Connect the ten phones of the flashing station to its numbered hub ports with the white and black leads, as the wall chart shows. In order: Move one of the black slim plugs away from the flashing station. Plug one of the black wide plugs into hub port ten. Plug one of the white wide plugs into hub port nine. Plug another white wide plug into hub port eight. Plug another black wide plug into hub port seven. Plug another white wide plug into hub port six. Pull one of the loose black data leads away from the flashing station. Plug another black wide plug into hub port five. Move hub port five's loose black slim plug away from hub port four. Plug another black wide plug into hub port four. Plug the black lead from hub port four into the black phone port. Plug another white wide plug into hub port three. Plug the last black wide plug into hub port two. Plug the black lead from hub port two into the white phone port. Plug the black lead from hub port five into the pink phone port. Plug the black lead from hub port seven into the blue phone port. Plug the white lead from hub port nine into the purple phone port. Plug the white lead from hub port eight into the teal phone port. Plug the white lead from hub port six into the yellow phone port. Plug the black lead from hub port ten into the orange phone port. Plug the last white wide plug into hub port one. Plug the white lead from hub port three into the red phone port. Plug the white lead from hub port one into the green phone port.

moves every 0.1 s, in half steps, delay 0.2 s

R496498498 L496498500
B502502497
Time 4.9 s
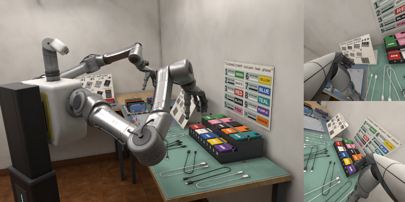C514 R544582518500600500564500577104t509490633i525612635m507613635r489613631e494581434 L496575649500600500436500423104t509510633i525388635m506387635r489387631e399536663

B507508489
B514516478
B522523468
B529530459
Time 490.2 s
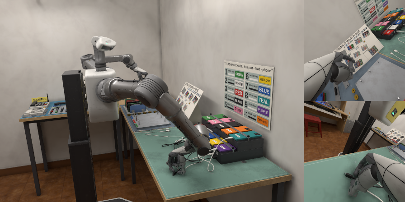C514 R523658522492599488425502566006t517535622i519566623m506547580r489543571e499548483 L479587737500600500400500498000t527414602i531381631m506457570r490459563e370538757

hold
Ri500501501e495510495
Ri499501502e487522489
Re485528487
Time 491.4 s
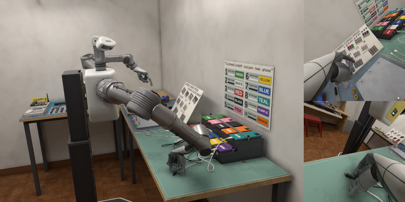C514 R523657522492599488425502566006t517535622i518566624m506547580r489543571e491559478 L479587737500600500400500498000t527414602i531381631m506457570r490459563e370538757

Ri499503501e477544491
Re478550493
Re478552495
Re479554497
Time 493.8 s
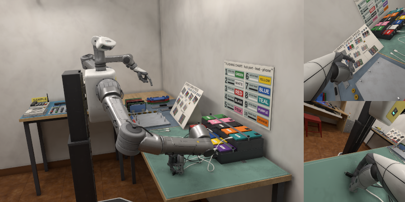C514 R523658522493599488425502566000t519543622i519560623m507547575r489543566e477592476 L479587737500600500400500498000t527414602i531381631m506457570r490459563e370538757

R492480500491496490500t501508497m500500497r500501497
R488482501485492481500
R482482504479490474500t501508497m500501497r500501498
R480482503476488469500
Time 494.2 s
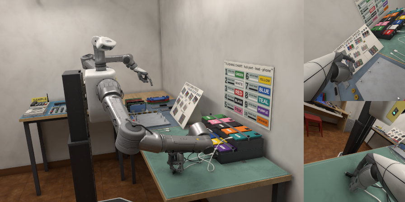C514 R523655522496599485424506565000t518543622i519560623m507547571r489544563e476590475 L479587737500600500400500498000t527414602i531381631m506457570r490459563e370538757

R478484503475486465500
R478484501475486465500t501508497m500501499r499502499
R480486501477486464500
R480488501480486466500
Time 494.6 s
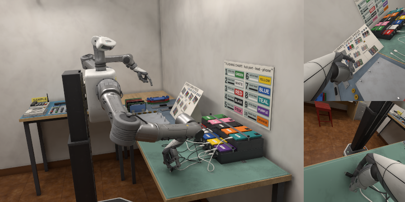C514 R520652522520593469423535554000t519544622i519560623m507548568r489545561e472579471 L479587737500600500400500498000t527414602i531381631m506457570r490459563e370538757

R479492499482486467500
R479496499482486469500
R479498499485486471500
R479500497487484470500
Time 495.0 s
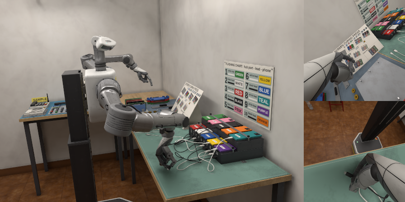C514 R518649521544580459430559540000t519544622i519560623m507549567r488547560e469570469 L479587737500600500400500498000t527414602i531381631m506457570r490459563e370538757

R479500497487484470500
R479502497490486474500
R481508498495486487500
R485512499500488498500
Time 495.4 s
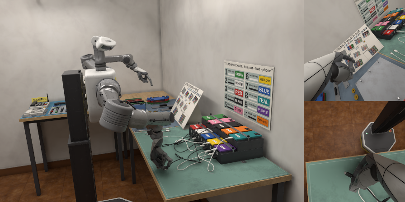C514 R514648521568560457444580523000t519544622i519560623m507549567r488547560e466566468 L479587737500600500400500498000t527414602i531381631m506457570r490459563e370538757

R491510498500494502500
hold
R498500499500500502500
hold
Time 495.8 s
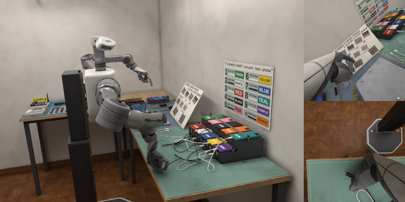C514 R512650521574555462448583517000t519544622i519560623m507549567r488547560e464565468 L479587737500600500400500498000t527414602i531381631m506457570r490459563e370538757

hold
Rt500506497i501494497m500500501r500499501
Rt499500499i500499499m500498504r501498505
Rt499493500i500505500m500499507r501498507
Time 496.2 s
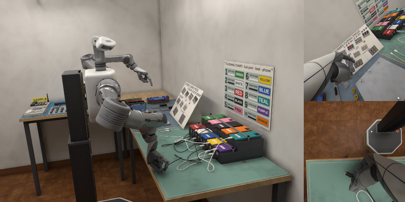C514 R512650521574555462447583517000t519544622i519560623m507549567r488547560e464564468 L479587737500600500400500498000t527414602i531381631m506457570r490459563e370538757

Rt499492500i499507500m500499507r501496508
Rt499492500i499507501r500498507
Rt499496500i499503501
Rm500500502
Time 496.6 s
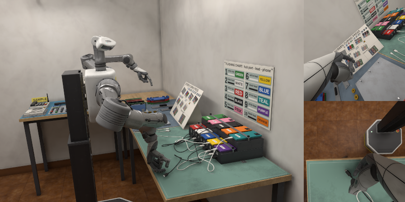C514 R512650520574555462447583517003t517537622i519566623m507547575r490543568e464565468 L479587737500600500400500498000t527414602i531381631m506457570r490459563e370538757

Rm500500502
Rm500500502
Rm500500502
Rm500500502
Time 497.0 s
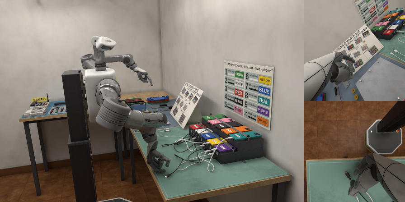C514 R512650520574555462447583517007t517534622i518568624m507547577r489543571e464565468 L479587737500600500400500498000t527414602i531381631m506457570r490459563e370538757

Rm500500502
R496494501m500500502
R494486501
R494482501502500508500
R499482502507500521500
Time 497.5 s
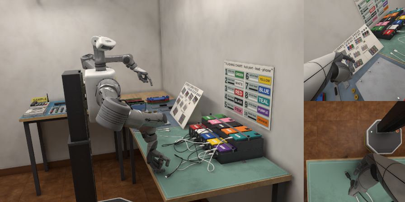C514 R511650521574555462447583517007t517534622i518568624m507547579r489543571e464564468 L479587737500600500400500498000t527414602i531381631m506457570r490459563e370538757

R505486503510500533500
R511490504514500540500
R515494503514500544500
R515496503514500544500
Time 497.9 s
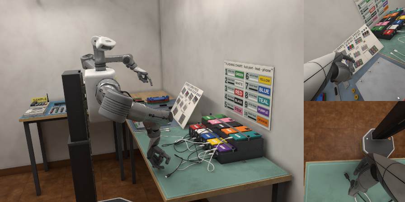C514 R511647521565567464436574520007t517534622i518568624m507547580r489543571e467557469 L479587737500600500400500498000t527414602i531381631m506457570r490459563e370538757

R515498503517500545500
R515498503517500545500
R515500503514500544500
R515500503513500544500
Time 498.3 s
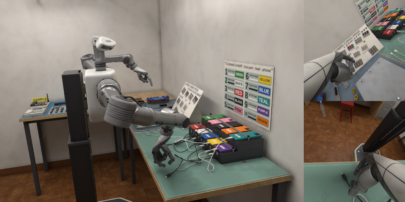C514 R513647522535590474414542528007t517534622i518568624m507547580r489543571e470563470 L479587737500600500400500498000t527414602i531381631m506457570r490459563e370538757

R514500505512500540500
R510500506510500535500
R505500503507500523500e526528514
hold
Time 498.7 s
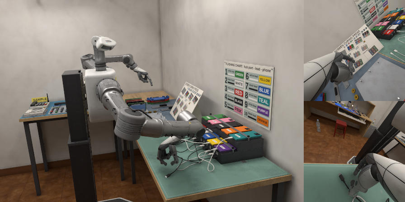C514 R515647524505599484405510531007t517534622i518568624m507547580r489543571e478576473 L479587737500600500400500498000t527414602i531381631m506457570r490459563e370538757

R498500500
hold
hold
hold
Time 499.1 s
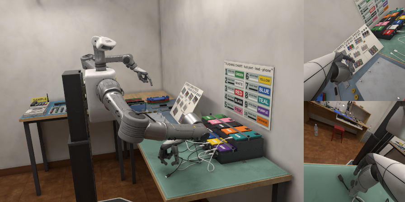C514 R515647524498599486405502531007t517534622i518568624m507547580r489543571e481580474 L479587737500600500400500498000t527414602i531381631m506457570r490459563e370539757

R499502496500508500500
R500506492500518500500
R501510485500534500500
R502514481500546500500
R501518479500550500500
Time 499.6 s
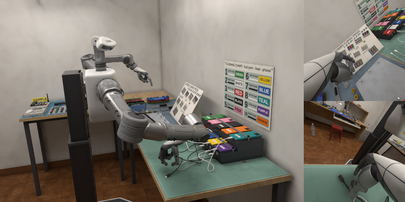C514 R516648523497599486407502537007t517534622i518568624m507547580r489543571e480579474 L479587737500600500400500498000t527414602i531381631m506457570r490459563e370539757

R502520481500550500500
R501526485500538498500
R500530490500524498500
R499526496
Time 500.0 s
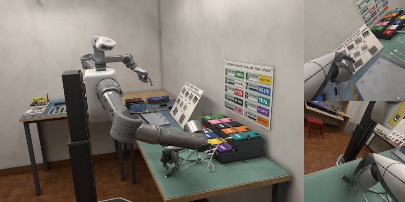C514 R516652519492599488426502567007t517534622i518568624m507547580r489543571e473578472 L479587737500600500400500498000t527414602i531381631m506457570r490459563e370539757

R498516500
R499506502
hold
hold
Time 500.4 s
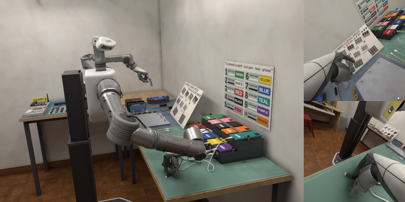C514 R516657518491599489434502575007t517534622i518567623m507547580r489543571e471580471 L479587737500600500400500498000t527414602i531381631m506457570r490459563e370538757

R500502498t500501500i500499501
Rt501504500i501496501
hold
Rt501504500i500496500
Rt501504500i500496500
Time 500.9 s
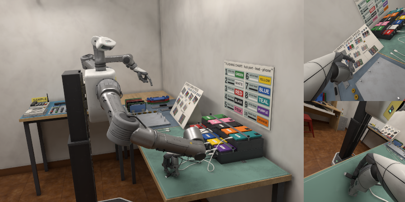C514 R516657518491599489434502575003t517536622i519564623m507547580r489543571e471580471 L479587737500600500400500498000t527414602i531381631m506457570r490459563e370538757

Rt501504501i500496501
Rt501504500
Rt501504500i500501501
Rt500503499i500498499
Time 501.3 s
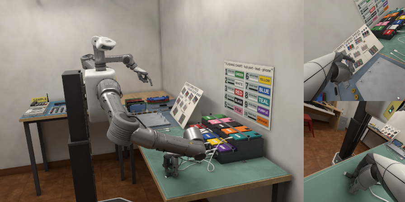C514 R516658518491599489434502575000t518540622i519560623m507547580r489543571e471580471 L479587737500600500400500498000t527414602i531381631m506457570r490459563e370539757

Rt501506498i501495498m500500498r500501498
Rt501508497i501492497m500500496r500500497
Rt501508497i501492497r500500497
Rt501508497m500500497r500500497
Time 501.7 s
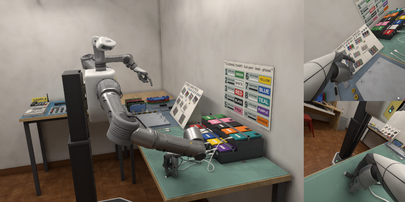C514 R517658518491599489434503575000t518542622i520559623m507547579r489544570e471580471 L479587737500600500400500498000t527414602i531381631m506457570r490459563e370539757

Rt501508497m500500497r500500497
Rt500508497m500500497r500500497
hold
R498500500t500508497m500500497r500501497
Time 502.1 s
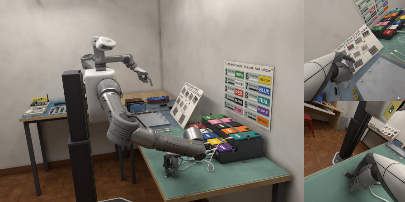C514 R517658518491599489434503575000t518542622i519559623m507547575r489544567e471580471 L479587737500600500400500498000t527414602i531381631m506457570r490459563e370539757

R498492500
R498482499500498500500t500508497m500500497r500501497
R500470498500488500500t501508497m500500497r500501498
R501464498500474498500
R503458495500460498500
